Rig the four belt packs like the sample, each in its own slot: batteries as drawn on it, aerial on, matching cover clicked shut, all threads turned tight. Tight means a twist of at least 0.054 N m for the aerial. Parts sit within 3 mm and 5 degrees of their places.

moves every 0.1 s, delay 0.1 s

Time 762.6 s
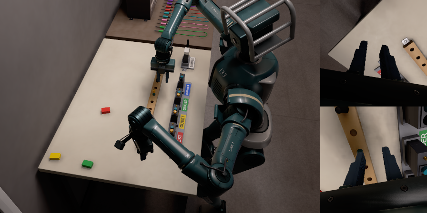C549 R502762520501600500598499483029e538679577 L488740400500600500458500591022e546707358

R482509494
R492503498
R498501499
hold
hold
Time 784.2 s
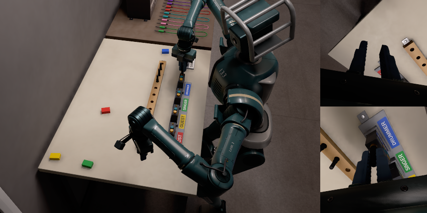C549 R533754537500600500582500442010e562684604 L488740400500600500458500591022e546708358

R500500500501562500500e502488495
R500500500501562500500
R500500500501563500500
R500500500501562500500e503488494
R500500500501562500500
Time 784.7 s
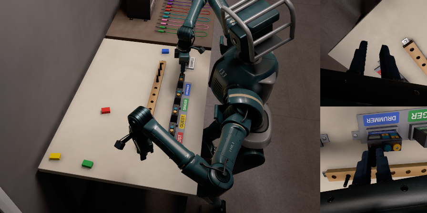C549 R533754537500600500474500404010e564678602 L488740400500600500458500591022e546707358

R500500500501562500500
R500500500501562500500e503486493
R500500500501562500500
R500500500501558500500
R500500500500538500500e503490494
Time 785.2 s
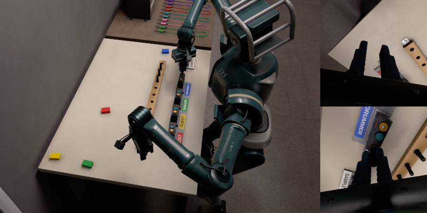C549 R533754537500600500402500480010e565671598 L488740400500600500458500591022e546707358

hold
hold
hold
R500500500500476500510
R500500500500452500500
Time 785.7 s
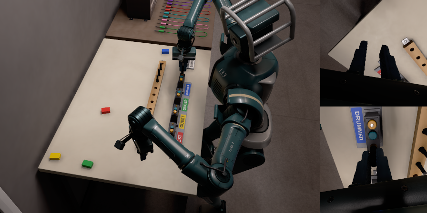C549 R533754537500600500400500500011e565670598 L488740400500600500458500591022e546707358

R500500500499439500500
R500500501499438500500e497513507
R500500500499438500500
R500500500500438500500
R500500500500438500500e497511505
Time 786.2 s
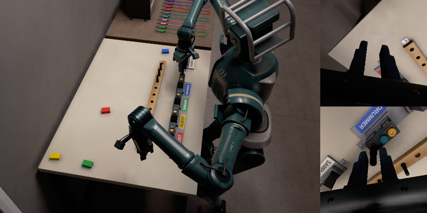C549 R533754537500600500452500412020e563678602 L488740400500600500458500591022e546707358

R500500500499438500500
R500500500499438500500e498510504
R500500500499438500500
R500500500499438500500
R500500500500438500500e498509503
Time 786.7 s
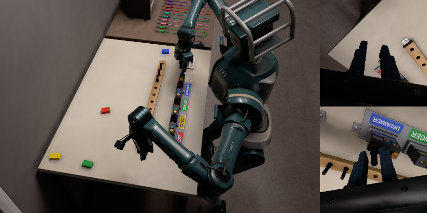C549 R533754537500600500557500418020e562684604 L488740400500600500458500591022e546707358

R500500500500438500500
R500500500500438500500e498507502
R500500500499438500500
R500500500499438500500e498507502
R500500500499438499500
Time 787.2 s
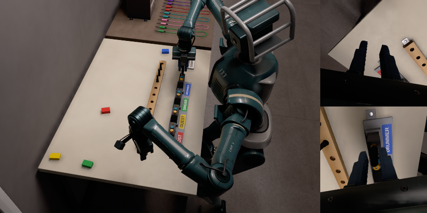C549 R533754537500600500600500504020e561687605 L488740400500600500458500591022e546707358

R500500500499438500500
R500501500500438500500e498507501
R500500500500437500500
R499500499500437500500e497505500
R500500500499438500500
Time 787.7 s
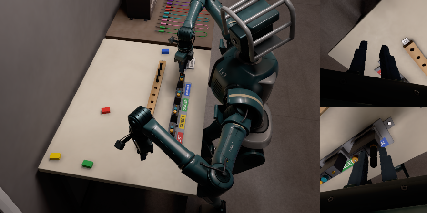C549 R533754537500600500530500595020e560692606 L488740400500600500458500591022e546707358

R500500500499439500500
R500500500500447500487e498505501
R500500500500487500500
R500500500501531500500
R500500500501556500500e501492498
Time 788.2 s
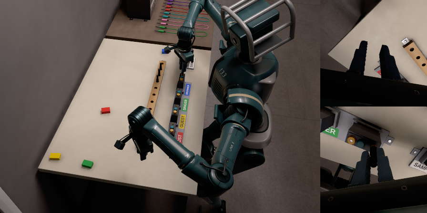C549 R532754537500600500466500594010e560693607 L488740400500600500458500591022e546707358

R500500500500562500500
R500501500500563500497e503492499
R500501500500562500497
R500500500501562500497e502491498
R500501500501562500497
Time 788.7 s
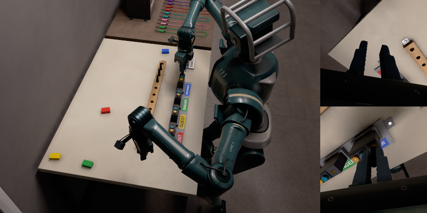C549 R533754537500600500568500573010e561689606 L488740400500600500458500591022e546707358

R500501500501562500497e502491498
R500501500500562500497
R500501500500563500500
R500501500501563500500e502490498
R500501500501562500497
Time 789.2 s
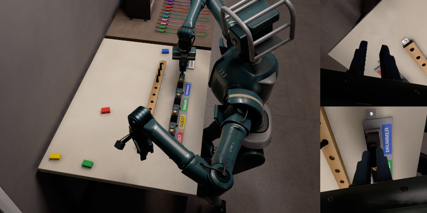C549 R533754537500600500596500471010e562685605 L488740400500600500458500591022e546708358

R500501500501562500500e502489496
R500501500501562500500
R499501500501562500500
R499501500501562500497e502488495
R499501501501562500500
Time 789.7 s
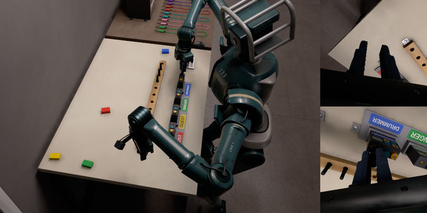C549 R533754537500600500517500402010e563680603 L488740400500600500458500591022e546708358

R500501501501562500497
R500501501501562500500e503487494
R500501501501562500500
R500501500501563500500
R500501500501563500500
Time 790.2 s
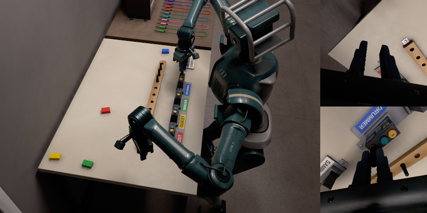C549 R533754537500600500420500440011e565674600 L488740400500600500458500591022e546707358

R500501500501558500500e503485491
R500501500500537500500
R499500500500515500500
hold
hold
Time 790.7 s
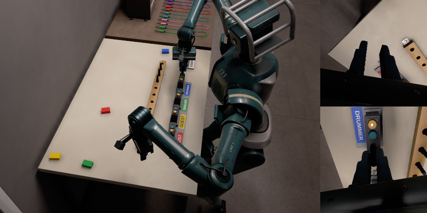C549 R533754537500600500400500502010e566670598 L488740400500600500458500591022e546707358

R500500500500500500510
hold
hold
hold
R500499500
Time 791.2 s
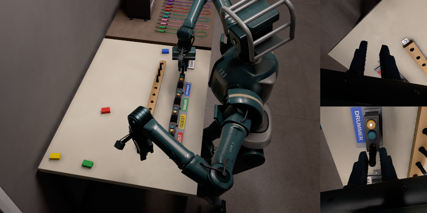C549 R533754537500600500400500502020e566670598 L488740400500600500458500591022e546707358

R500490500
R499480500500498500500
R496470504500489500500
R492468509500477500506
R486483514500461500500
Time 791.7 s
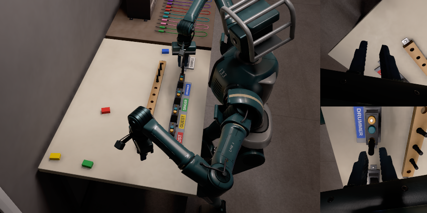C549 R531744539500600500401500487025e570670600 L488740400500600500458500591022e546707358

R482503518500450500500e497519512
R480515521500445500500e495522513
R481517522499444500500e496522511
R481517521499443500500
R480517520500443500500
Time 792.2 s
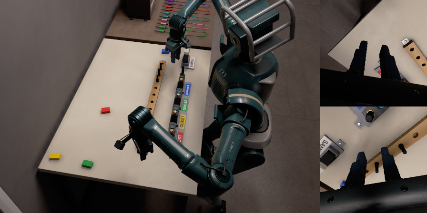C549 R521749549500600500453500412026e569681606 L488740400500600500458500591022e546707358

R480517520500443501500
R481517521499443501500e497516505
R481517521499443500500
R480517521500443500500
R481517520500444501500
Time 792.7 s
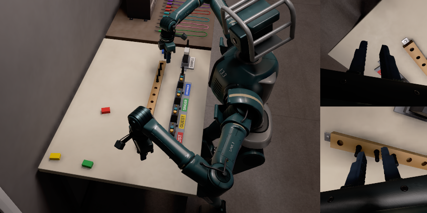C549 R511757560501600500550500413026e566690609 L488740400500600500458500591022e546707358

R482516519499447501500e497511502
R486512515499458500500
R490508510500471500500
R495504505500485501500
hold
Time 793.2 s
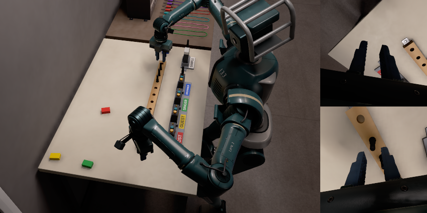C549 R505763567500600500592500461026e565694610 L488740400500600500458500591022e546707358

hold
hold
hold
R500505500
R501512500
R501520500
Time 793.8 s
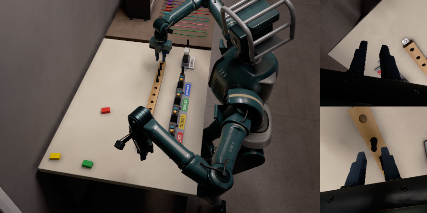C549 R505765567500600500592500462026e565695610 L488740400500600500458500591022e546707358

R501524500
R501522500
R500515500500500500474
R499508500
hold
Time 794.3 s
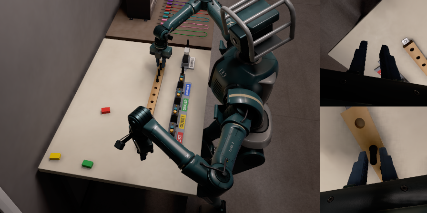C549 R505774567500600500592500462012e563699610 L488740400500600500458500591022e546707358

hold
hold
R500490500
R501478499500498500500
R504463490500486500500e504484498
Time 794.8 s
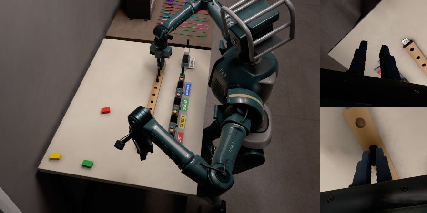C549 R505770567500600500593500462010e564697610 L488740400500600500458500591022e546707358

R508455480500472500500e501481495
R511460470500458500500e497482493
R515473464500449499500e491487491
R516483461500445499500e487490490
R516487461500444500500e485493489
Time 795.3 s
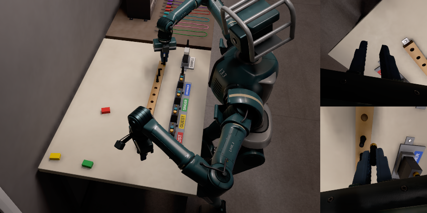C549 R511753552500600500594500535010e562689606 L488740400500600500458500591022e546707358

R516491461499444500500e484494487
R516494461499444499500e481495485
R516496461499444499500e479496483
R516497461500443500500e478497483
R516497461499444500500e477498480
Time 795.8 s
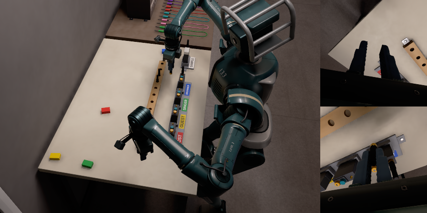C549 R519750531500600500519500598010e551687598 L488740400500600500458500591022e546707358

R516498461499444500500e476499477
R516499462499445499500e476500475
R515499464500447500500e476502474
R511499472500459500500e482500478
R508499481499472500500
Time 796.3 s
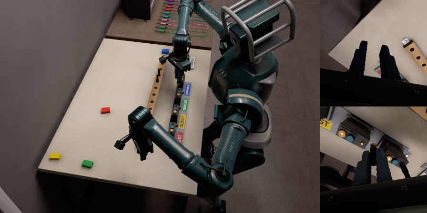C549 R527749512500600501433499575010e540687586 L488740400500600500458500591022e546707358

R504500490499486499500
R501500497
R499500500500500500500
hold
hold
R500502499
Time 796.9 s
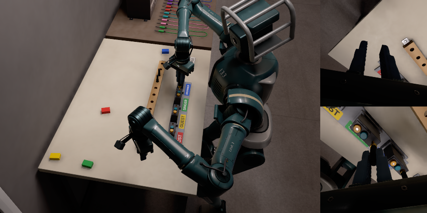C549 R528749510500600500425500566010e538687584 L488740400500600500458500591022e546707358

R500505499
R500508499
R500508500
R500508500
R500507500500504500500
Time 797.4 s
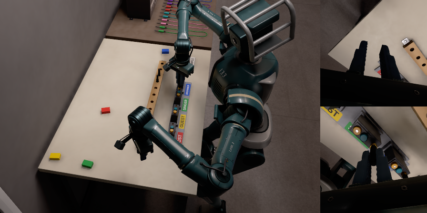C549 R528752510500600500425500566010e537689584 L488740400500600500458500591022e546707358

R500505500500524500500
R500502500500546500500e504488498
R500502500501559500500
R500502499501562500500
R500502500501563500500
